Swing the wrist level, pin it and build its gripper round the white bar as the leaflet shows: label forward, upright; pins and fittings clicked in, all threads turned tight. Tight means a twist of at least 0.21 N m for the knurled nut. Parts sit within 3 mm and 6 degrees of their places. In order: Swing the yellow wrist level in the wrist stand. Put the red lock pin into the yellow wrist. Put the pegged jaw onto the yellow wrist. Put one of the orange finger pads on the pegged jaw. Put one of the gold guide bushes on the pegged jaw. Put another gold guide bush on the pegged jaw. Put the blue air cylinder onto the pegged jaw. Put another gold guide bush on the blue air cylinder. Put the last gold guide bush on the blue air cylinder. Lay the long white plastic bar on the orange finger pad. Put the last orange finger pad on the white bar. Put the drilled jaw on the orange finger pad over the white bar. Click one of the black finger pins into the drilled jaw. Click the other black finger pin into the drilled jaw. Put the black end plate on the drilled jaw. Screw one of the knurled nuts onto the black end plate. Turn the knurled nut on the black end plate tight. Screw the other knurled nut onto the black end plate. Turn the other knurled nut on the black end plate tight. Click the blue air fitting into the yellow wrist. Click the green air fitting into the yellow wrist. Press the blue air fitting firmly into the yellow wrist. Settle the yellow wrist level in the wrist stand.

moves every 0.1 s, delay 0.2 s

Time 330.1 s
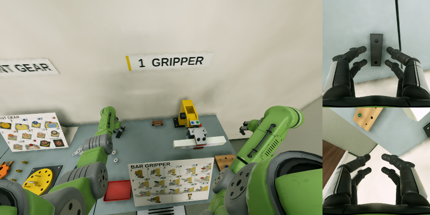C549 R623635324524594524429500571024t519480647i518520647m482520647r482480646e559611259 L409708367500600499402500521046t518531647i518469647m482469647r482531647e431617299

L500505499
L500502499
hold
hold
hold
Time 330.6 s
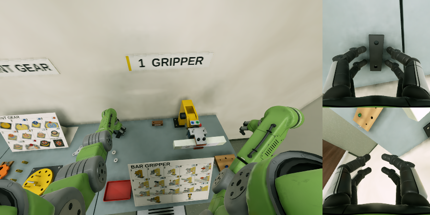C549 R623635324524594524429500571024t519480647i518520647m482520647r482480646e559611259 L409713368500600500402500521046t518531647i518469647m482469647r482530647e430616302

Lt500494500i500506500m500506500r500494500
Lt500488500i500511500m500511500r500489500
Lt500496499i500505499m500506499r500495499
Lt500490497i500515496m500515496r500486496
Lt500484494i500524492m500524492r500477492
